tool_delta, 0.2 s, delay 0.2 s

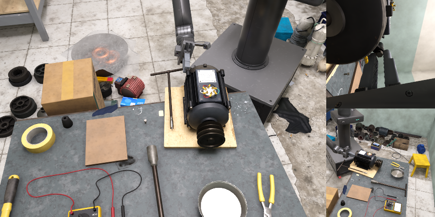R 80 713 770, -2 0 -100, 19 -98 0, 12. Camera 871, -1 78 62, 100 1 0

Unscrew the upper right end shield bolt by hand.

R500502500499500459495
